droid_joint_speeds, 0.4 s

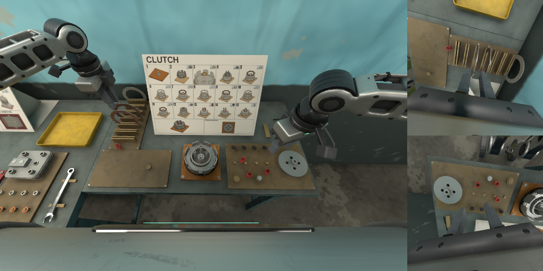R joints 86 64 -104 130 77 -78 48, 322 -230 133, 0 0 -100, -33 94 0, 42. L joints 72 54 -75 86 79 -89 -60, 491 317 152, 0 0 -100, 100 -1 0, 20. Torso joints 476. Base. Head 0 57. Camera 110 0 526, 54 0 -84, 0 -100 0

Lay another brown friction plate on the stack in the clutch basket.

[0.00, 0.00, 0.00, 0.00, 0.00, 0.00, 0.00, 0.61, -0.08, -0.02, -0.02, -0.04, -0.04, 0.09, -0.02, 0.82, 0.000, 0.000, 0.000, 0.000, 0.00, 0.00]
